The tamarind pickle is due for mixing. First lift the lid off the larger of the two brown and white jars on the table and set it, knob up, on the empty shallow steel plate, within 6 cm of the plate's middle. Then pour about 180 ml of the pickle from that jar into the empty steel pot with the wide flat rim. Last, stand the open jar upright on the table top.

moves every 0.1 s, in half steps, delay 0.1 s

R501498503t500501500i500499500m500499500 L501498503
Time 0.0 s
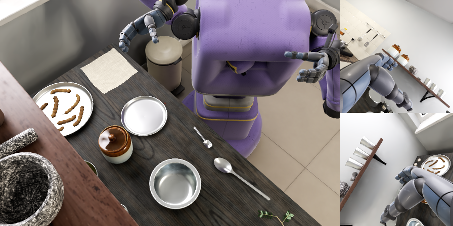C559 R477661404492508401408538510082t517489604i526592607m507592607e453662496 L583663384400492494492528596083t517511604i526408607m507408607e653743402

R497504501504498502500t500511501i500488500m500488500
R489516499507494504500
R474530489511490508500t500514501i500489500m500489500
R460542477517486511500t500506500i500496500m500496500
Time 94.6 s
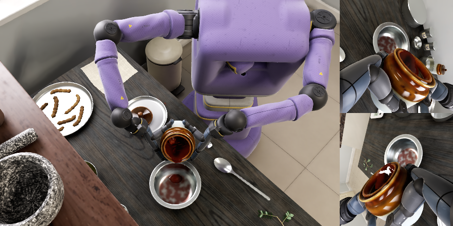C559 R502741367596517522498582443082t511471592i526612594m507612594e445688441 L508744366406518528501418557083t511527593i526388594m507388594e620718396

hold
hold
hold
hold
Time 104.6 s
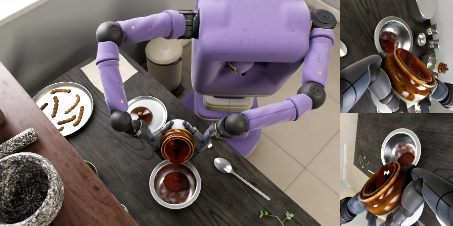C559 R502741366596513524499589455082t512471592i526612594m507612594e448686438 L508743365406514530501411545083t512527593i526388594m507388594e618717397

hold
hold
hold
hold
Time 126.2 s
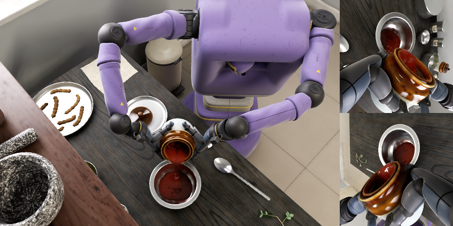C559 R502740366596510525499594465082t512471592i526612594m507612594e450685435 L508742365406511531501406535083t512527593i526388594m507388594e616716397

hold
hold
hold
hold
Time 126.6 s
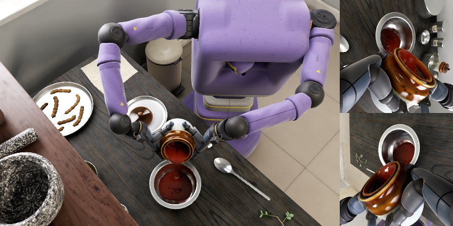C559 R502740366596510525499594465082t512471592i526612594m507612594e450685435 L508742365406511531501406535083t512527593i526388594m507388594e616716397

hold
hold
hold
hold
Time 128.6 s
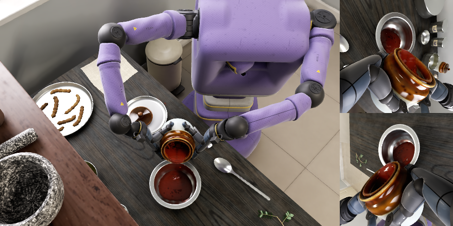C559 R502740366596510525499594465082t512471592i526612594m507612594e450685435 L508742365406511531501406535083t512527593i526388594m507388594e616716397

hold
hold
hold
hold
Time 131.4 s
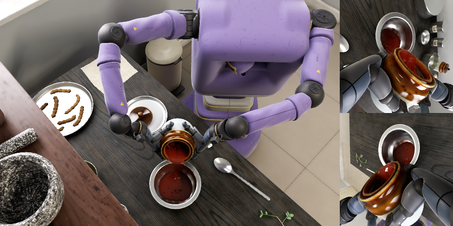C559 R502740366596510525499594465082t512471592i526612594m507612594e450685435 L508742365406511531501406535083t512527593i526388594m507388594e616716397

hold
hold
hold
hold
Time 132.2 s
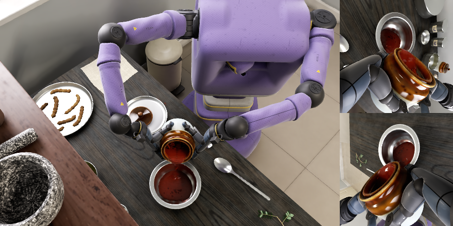C559 R502740366596510525499594465082t512471592i526612594m507612594e450685435 L508742365406511531501406535083t512527593i526388594m507388594e616716397

hold
hold
hold
hold
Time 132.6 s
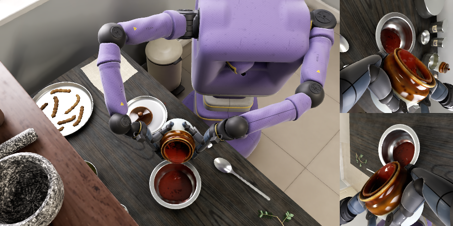C559 R502740366596510525499594465082t512471592i526612594m507612594e450685435 L508742365406511531501406535083t512527593i526388594m507388594e616716397

hold
hold
hold
hold
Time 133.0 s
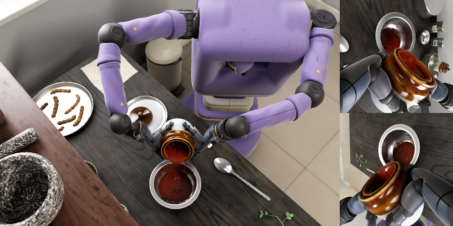C559 R502740366596510525499594465082t512471592i526612594m507612594e450685435 L508742365406511531501406535083t512527593i526388594m507388594e616716397

hold
hold
hold
hold
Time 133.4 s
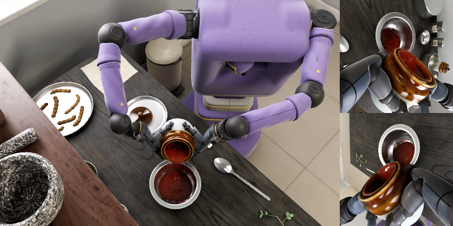C559 R502740366596510525499594465082t512471592i526612594m507612594e450685435 L508742365406511531501406535083t512527593i526388594m507388594e616716397

hold
hold
hold
hold
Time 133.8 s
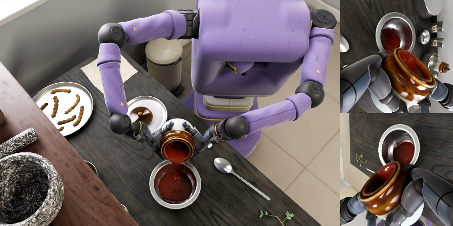C559 R502740366596510525499594465082t512471592i526612594m507612594e450685435 L508742365406511531501406535083t512527593i526388594m507388594e616716397

hold
hold
hold
hold
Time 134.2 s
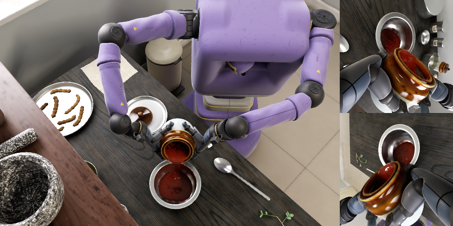C559 R502740366596510525499594465082t512471592i526612594m507612594e450685435 L508742365406511531501406535083t512527593i526388594m507388594e616716397

hold
hold
hold
hold
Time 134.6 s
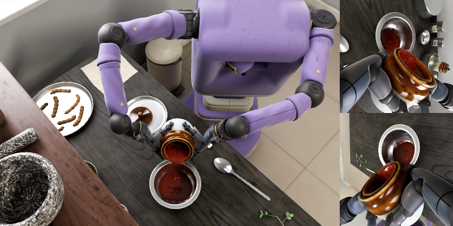C559 R502740366596510525499594465082t512471592i526612594m507612594e450685435 L508742365406511531501406535083t512527593i526388594m507388594e616716397

hold
hold
hold
hold
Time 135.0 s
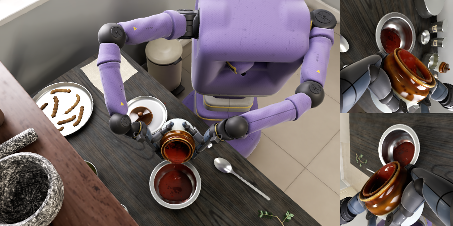C559 R502740366596510525499594465082t512471592i526612594m507612594e450685435 L508742365406511531501406535083t512527593i526388594m507388594e616716397

hold
hold
R520488504502498501500 L487488511502502501500
R520488504504498502500 L485488510504502500500
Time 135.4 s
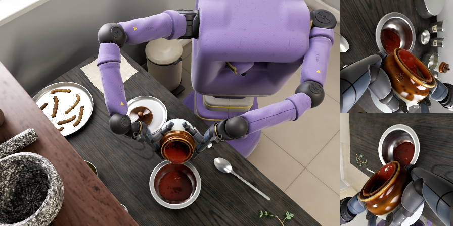C559 R502740366596510525499594465082t512471592i526612594m507612594e450685435 L508742365406511531501406535083t512527593i526388594m507388594e616716397

R521488502505498503500 L486488509505502498500
R521486502506498501500 L487486511505502498500
R521486502506498501500 L487486511504502500500
R521486502506500501500 L487488511504502500500
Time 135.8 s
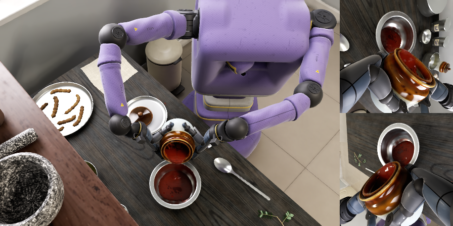C559 R502739366596509526499595468082t512471592i526612594m507612594e451685434 L508742365406510532501405532083t512527593i526388594m507388594e615716398

R520488504506500501500 L487488511507500499500
R520488504506498501500 L485488510507500499500
R521488502504498500500 L485488510504502500500
R521488502504498500500 L488488510503502499500
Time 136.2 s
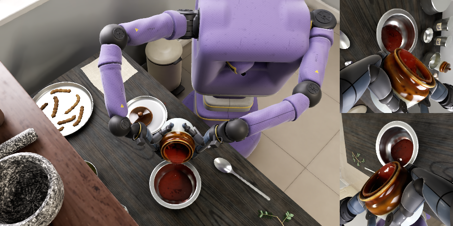C559 R502739366596508525499596473082t512471592i526612594m507612594e452685433 L508741364406508532501404527083t512527593i526388594m507388594e614717398

hold
hold
R522488505
hold
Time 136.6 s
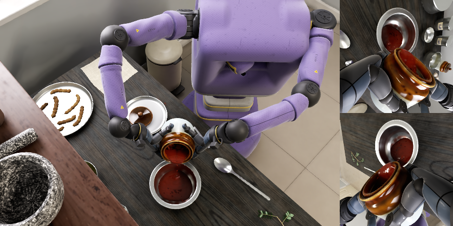C559 R502739365596507526499597475082t512471592i526613594m507613594e453685432 L508741364406508532501403525083t512527593i526388594m507388594e613717398

hold
hold
hold
hold
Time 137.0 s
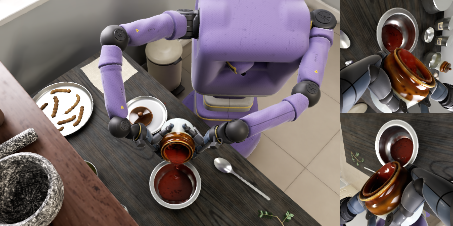C559 R502739365596507526499597475082t512471592i526613594m507613594e453685432 L508741364406508532501403525083t512527593i526388594m507388594e613717398

hold
hold
hold
hold
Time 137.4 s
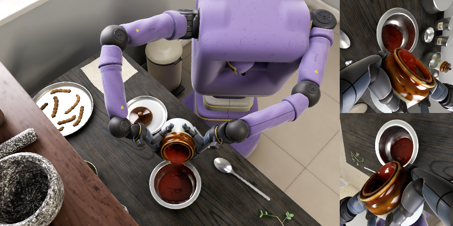C559 R502739365596507526499597475082t512471592i526613594m507613594e453685432 L508741364406508532501403525083t512527593i526388594m507388594e613717398

hold
hold
hold
hold
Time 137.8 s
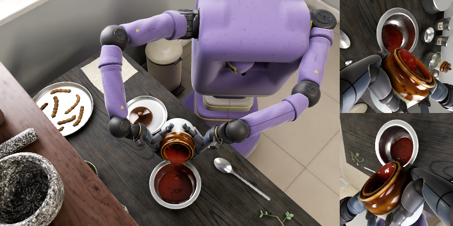C559 R502739365596507526499597475082t512471592i526613594m507613594e453685432 L508741364406508532501403525083t512527593i526388594m507388594e613717398

hold
hold
hold
hold
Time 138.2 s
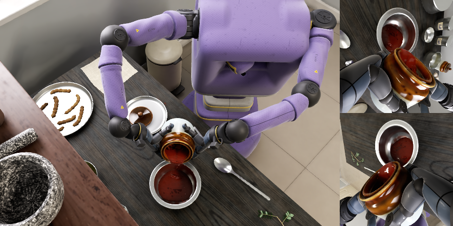C559 R502739365596507526499597475082t512471592i526613594m507613594e453685432 L508741364406508532501403525083t512527593i526388594m507388594e613717398

hold
hold
hold
hold
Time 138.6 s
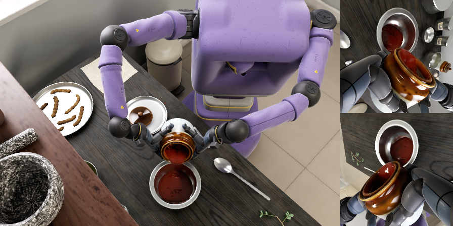C559 R502739365596507526499597475082t512471592i526613594m507613594e453685432 L508741364406508532501403525083t512527593i526388594m507388594e613717398

hold
hold
hold
hold
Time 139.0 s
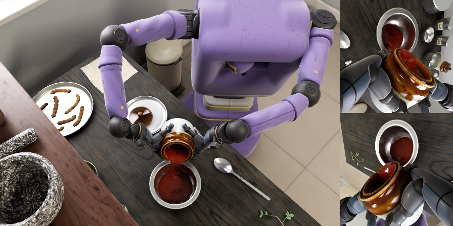C559 R502739365596507526499597475082t512471592i526613594m507613594e453685432 L508741364406508532501403525083t512527593i526388594m507388594e613717398

hold
hold
hold
hold
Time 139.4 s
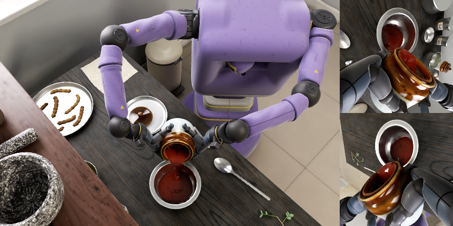C559 R502739365596507526499597475082t512471592i526613594m507613594e453685432 L508741364406508532501403525083t512527593i526388594m507388594e613717398

hold
hold
hold
hold
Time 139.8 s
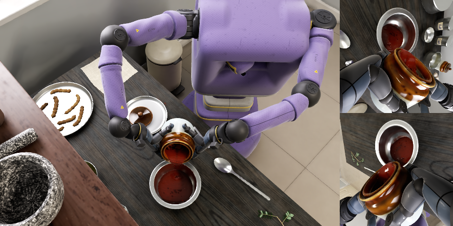C559 R502739365596507526499597475082t512471592i526613594m507613594e453685432 L508741364406508532501403525083t512527593i526388594m507388594e613717398

hold
hold
hold
hold
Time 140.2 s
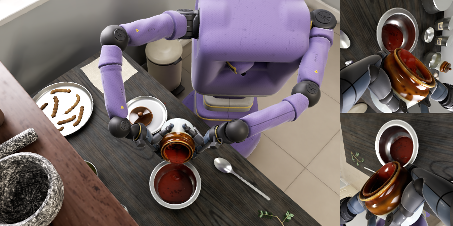C559 R502739365596507526499597475082t512471592i526613594m507613594e453685432 L508741364406508532501403525083t512527593i526388594m507388594e613717398

hold
hold
hold
hold
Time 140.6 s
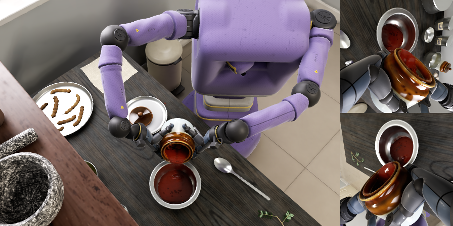C559 R502739365596507526499597475082t512471592i526613594m507613594e453685432 L508741364406508532501403525083t512527593i526388594m507388594e613717398

hold
hold
hold
hold
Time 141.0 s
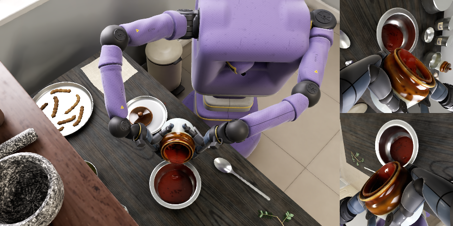C559 R502739365596507526499597475082t512471592i526613594m507613594e453685432 L508741364406508532501403525083t512527593i526388594m507388594e613717398

hold
hold
hold
hold
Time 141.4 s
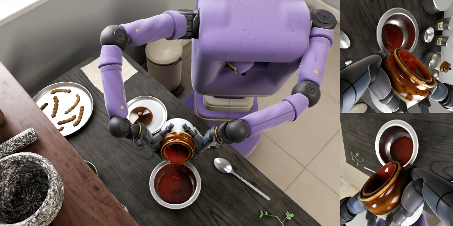C559 R502739365596507526499597475082t512471592i526613594m507613594e453685432 L508741364406508532501403525083t512527593i526388594m507388594e613717398

hold
hold
hold
hold
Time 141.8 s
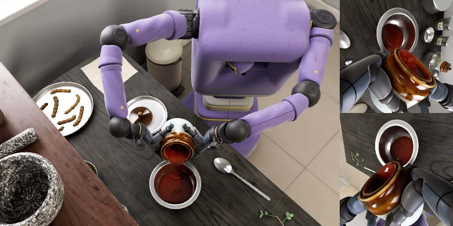C559 R502739365596507526499597475082t512471592i526613594m507613594e453685432 L508741364406508532501403525083t512527593i526388594m507388594e613717398

hold
hold
hold
hold
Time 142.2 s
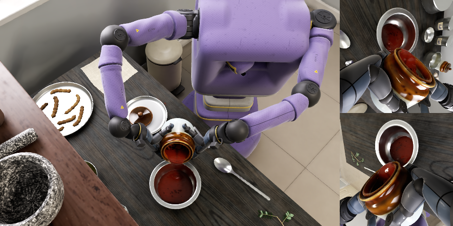C559 R502739365596507526499597475082t512471592i526613594m507613594e453685432 L508741364406508532501403525083t512527593i526388594m507388594e613717398

hold
hold
hold
hold
